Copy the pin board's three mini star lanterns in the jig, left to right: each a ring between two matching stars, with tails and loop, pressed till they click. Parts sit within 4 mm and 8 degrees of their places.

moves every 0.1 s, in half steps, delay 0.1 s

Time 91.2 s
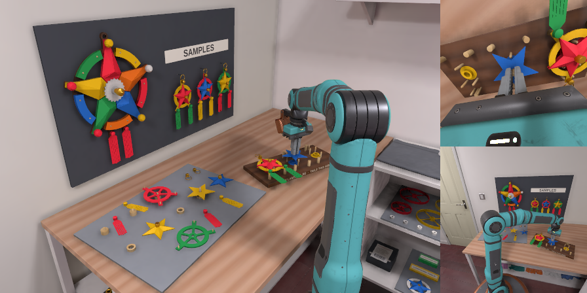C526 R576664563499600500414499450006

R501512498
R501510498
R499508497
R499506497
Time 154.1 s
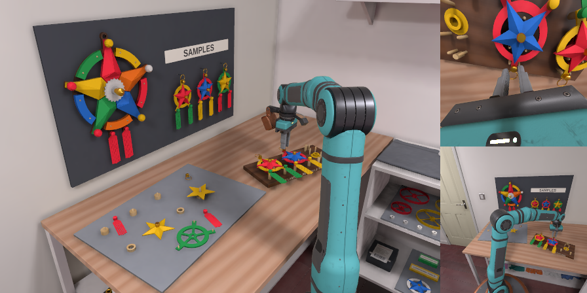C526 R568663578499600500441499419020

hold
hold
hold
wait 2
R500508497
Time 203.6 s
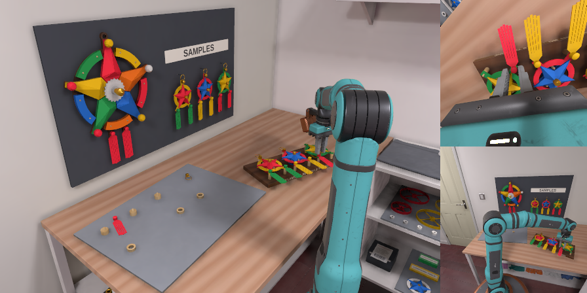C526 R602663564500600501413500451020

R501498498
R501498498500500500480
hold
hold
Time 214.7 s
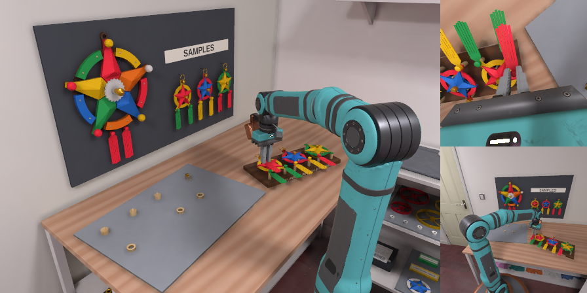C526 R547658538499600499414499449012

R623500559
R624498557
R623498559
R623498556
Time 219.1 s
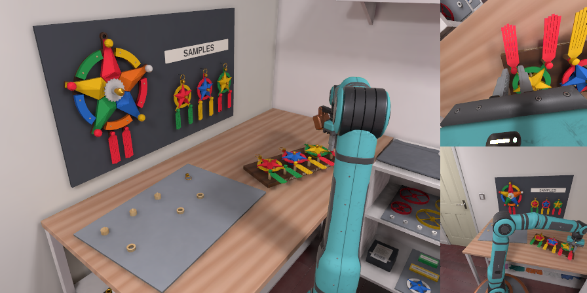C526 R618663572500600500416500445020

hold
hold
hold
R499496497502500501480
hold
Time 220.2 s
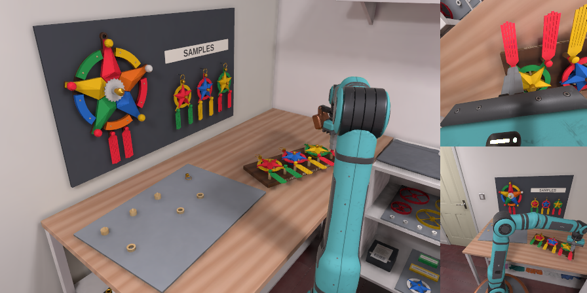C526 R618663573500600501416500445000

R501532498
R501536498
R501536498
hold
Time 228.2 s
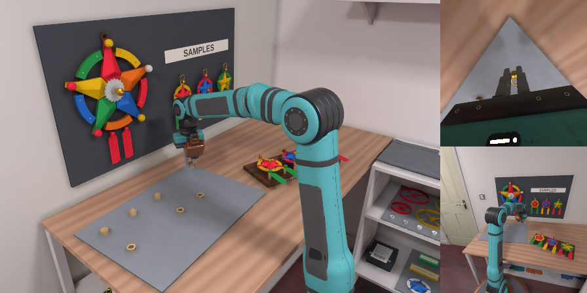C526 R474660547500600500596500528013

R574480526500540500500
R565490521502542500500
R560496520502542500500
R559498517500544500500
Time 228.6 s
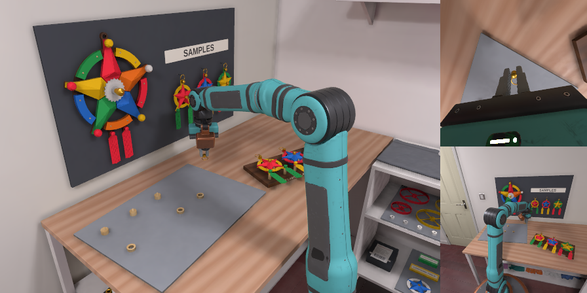C526 R486658552499600500600501502013

R558498517500544498500
R557496517500544498500
R557496519500544500500
R557496520500544500500
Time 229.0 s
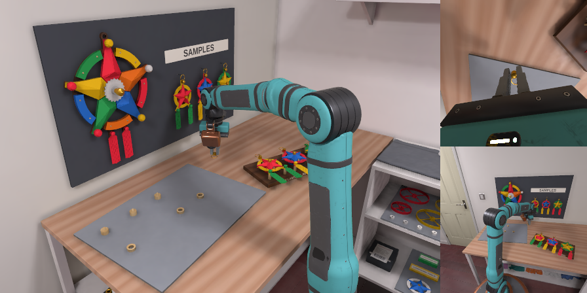C526 R495658555500600500597500478013

R557498520502542499500
R557498518502542499500
R557498517500542500500
R557496516500544500500
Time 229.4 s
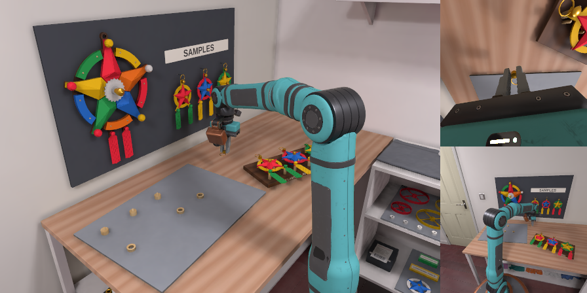C526 R506658559500600500588500452013

R557496517500544500500
R557496519502544499500
R556498519500542500500
R557498518500542500500
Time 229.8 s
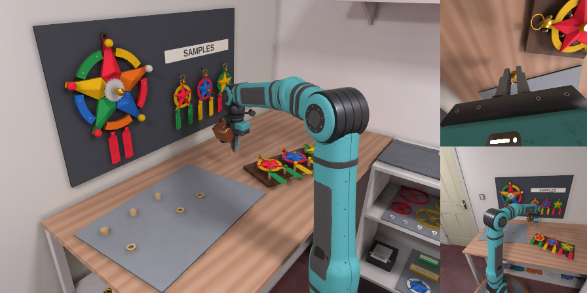C526 R516658563500600500571500429013

R557498518500542500500
R557498519501544498500
R556498518501544498500
R557498518500544500500
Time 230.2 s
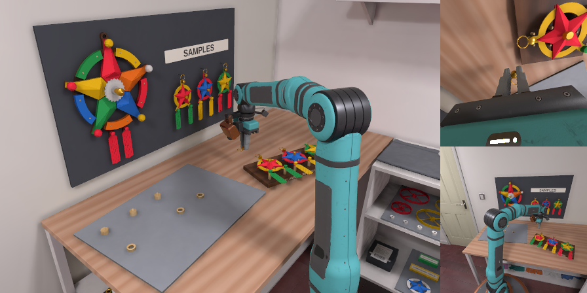C526 R528658567500600500546500411013

R558496519500542500500
R557496518500542500500
R557496518501542498500
R557496518501544498500
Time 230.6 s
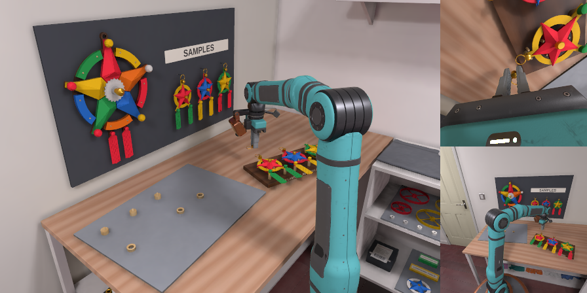C526 R537658570500600500524500403013

R558496518500544500500
R556496520502542500500
R557498519502542500500
R556498518502542500500
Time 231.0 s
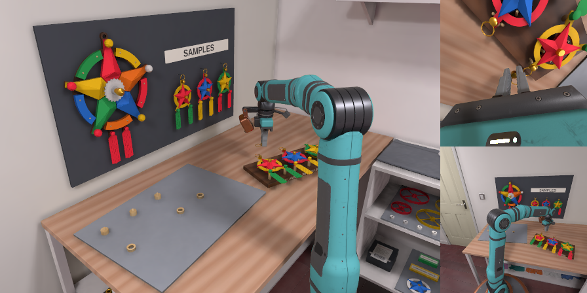C526 R547658574500600500496500400013

R557498518500544500500
R557496518500544500500
R557498518500544498500
R556498519499542498500
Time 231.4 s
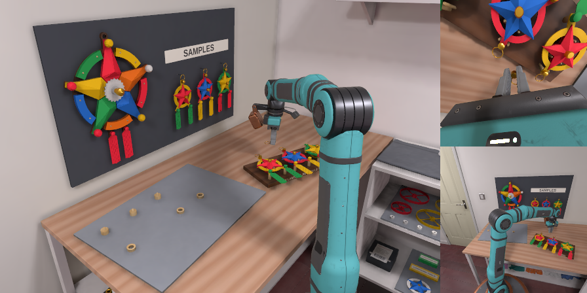C526 R557658578499600500468500405013

R556498518500542500500
R557496518502542499500
R559496516502544499500
R558496518502544499500
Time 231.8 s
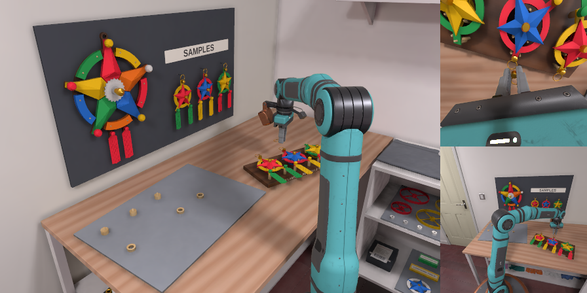C526 R569658582500600500441500419013

R559498519500544500500
R562498521500542500500
R568500523500540500500
R576502525500536500500
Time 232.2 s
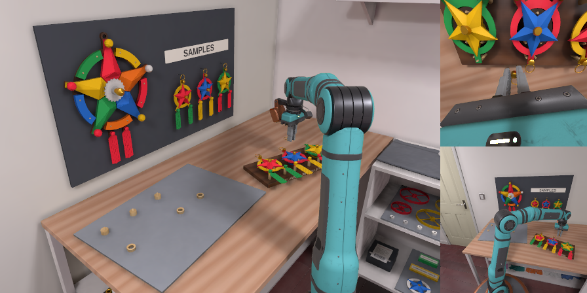C526 R579658586500600500423500436013

R583504527500530500500
R573508524501520498500
R555510518501510498500
R534516509
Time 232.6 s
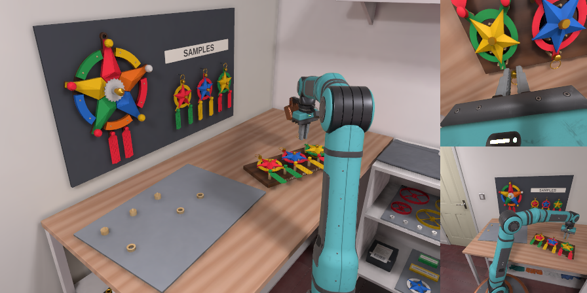C526 R592660591500600500413500450013

R520520505
R511516501
hold
hold
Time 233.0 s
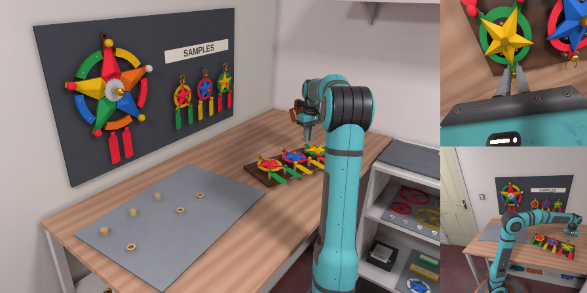C526 R596663592500600500413500451013

hold
R502500497500506500500
R504504498500510500500
R504508497499510502500
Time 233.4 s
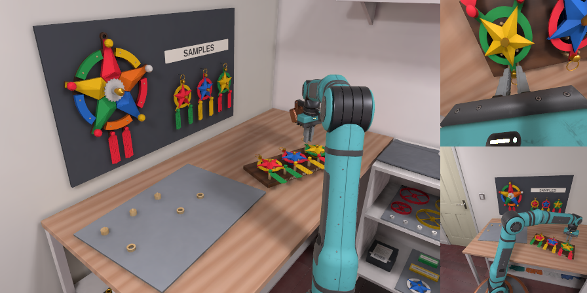C526 R596664592500600500411500454013

R502510496
R500508496
R499508497
hold
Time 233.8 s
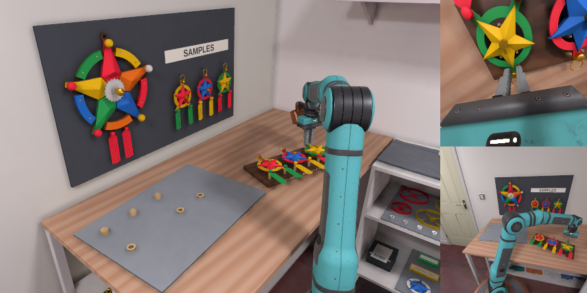C526 R596666592500600500411499455013

R501504498
hold
hold
hold
R499498497501500498510
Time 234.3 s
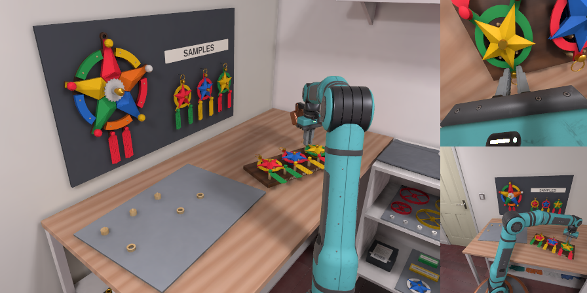C526 R596666592500600500411499455013

R499498497501500498507
hold
hold
R503488499
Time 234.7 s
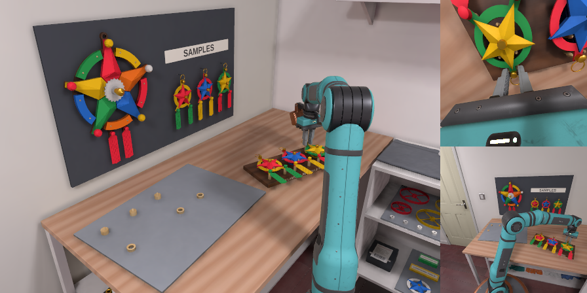C526 R596667592500600500411500455020

R501474498
R500470500
R497480505
R496494507
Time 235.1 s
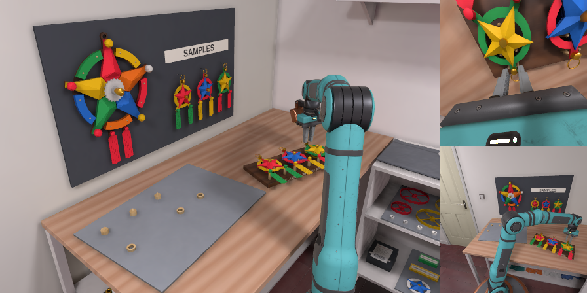C526 R596663592500600500411500455020

hold
hold
hold
R501496498500500500480
R501498498
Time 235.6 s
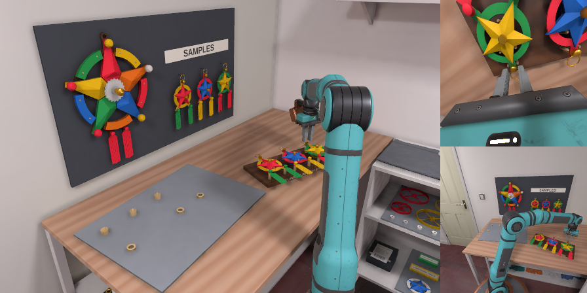C526 R595663593500600500411500455020

hold
hold
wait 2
R501508498
R501522498
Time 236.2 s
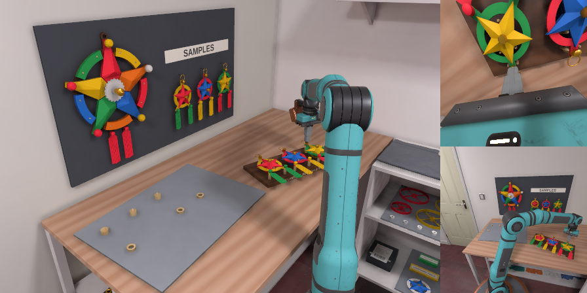C526 R595663593500600500411500455000

R501532498
R502536496
R502536496499500502500
R502536496
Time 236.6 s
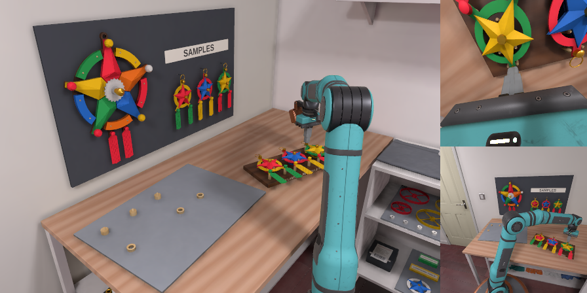C526 R595665593500600501411501455000

hold
hold
R502520496
R502500496
R502468496
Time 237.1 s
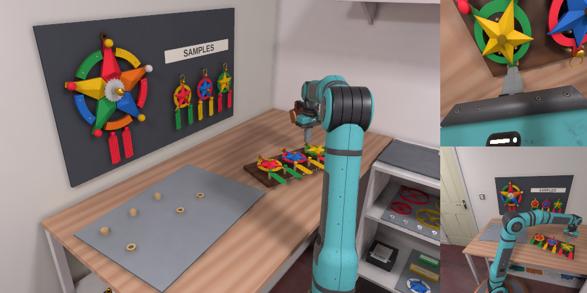C526 R595665593500600500411500455000

R501432494500500500540
R496398487500498500540
R491386478500498500540
R485390468500496500540
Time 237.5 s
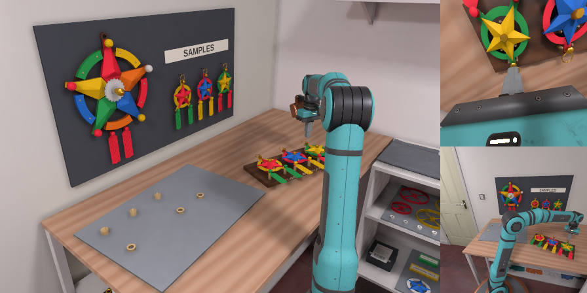C526 R595653592500600500411500455000

R478396455500496500540
R470406440500494500540
R465416429500494500540
R463432426500494500540
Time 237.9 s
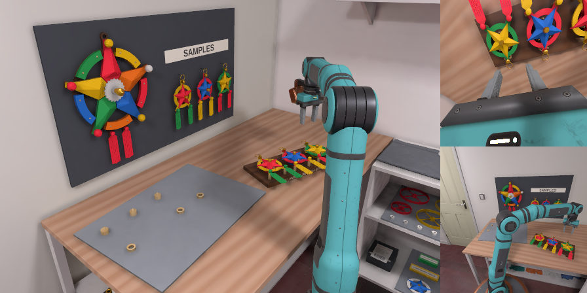C526 R590633582500600500412500452081

R464446428500496500529
R472462440
R478474458
R488486477
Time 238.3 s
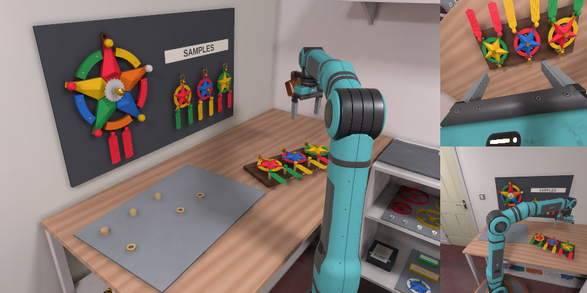C526 R584625572500600500413500450110

hold
hold
R502498497
hold
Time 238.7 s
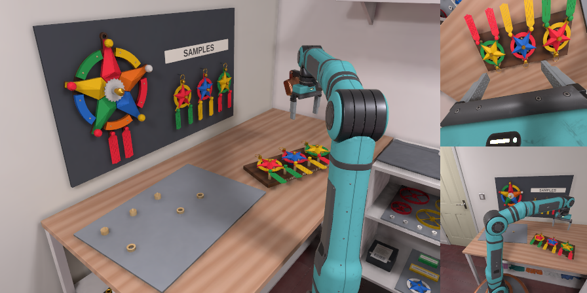C526 R583625570500600500413500450110

hold
hold
hold
hold
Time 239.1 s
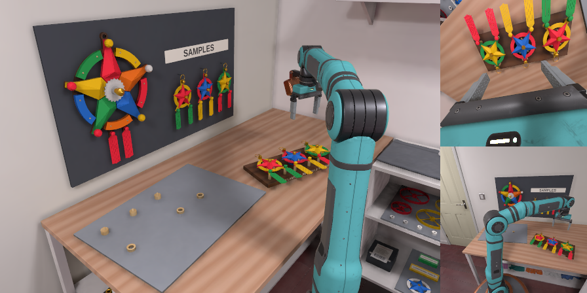C526 R583625570500600500413500450110

hold
hold
hold
hold
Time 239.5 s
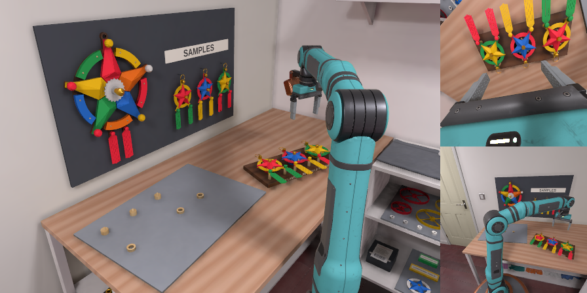C526 R583625570500600500413500450110

done
